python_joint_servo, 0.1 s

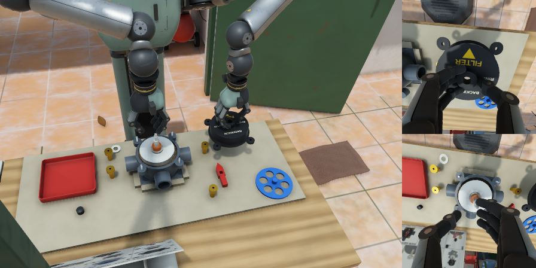R joints 122 12 -112 101 -70 28 76, 493 -25 219, -1 -1 -100, -20 98 -1, 29, tips 0 -24 145, 23 22 146, 0 22 146, -23 22 146. L joints 125 47 -128 122 -69 14 70, 453 256 151, 0 1 -100, 0 100 1, 35, tips 0 23 145, 23 -15 144, 0 -29 148, -23 -15 144. Torso joints 728. Base. Camera 1189 -75 930, -65 20 -73, 25 97 4
right.servo_j([2.130, 0.213, -1.963, 1.763, -1.217, 0.489, 1.323])
right.gripper.move(0.029)
right.move_thumb(0.000, -0.024, 0.145)
right.move_index(0.023, 0.022, 0.146)
right.move_middle(0.000, 0.022, 0.146)
right.move_ring(-0.023, 0.022, 0.146)
left.servo_j([2.188, 0.813, -2.240, 2.130, -1.196, 0.243, 1.221])
left.gripper.move(0.035)
left.move_thumb(0.000, 0.023, 0.145)
left.move_index(0.023, -0.015, 0.144)
left.move_middle(0.000, -0.029, 0.148)
left.move_ring(-0.023, -0.015, 0.144)
torso.move(0.728)
base.move(0.000, 0.000, 0.000)

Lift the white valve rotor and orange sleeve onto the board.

right.servo_j([2.099, 0.172, -1.930, 1.731, -1.236, 0.470, 1.507])
right.gripper.move(0.028)
right.move_index(0.023, 0.022, 0.147)
left.servo_j([2.085, 0.917, -2.257, 2.115, -1.200, 0.120, 1.114])
left.gripper.move(0.020)
left.move_thumb(0.000, 0.016, 0.143)
left.move_index(0.023, -0.016, 0.144)
left.move_middle(0.000, -0.015, 0.144)
left.move_ring(-0.023, -0.017, 0.144)
torso.move(0.729)
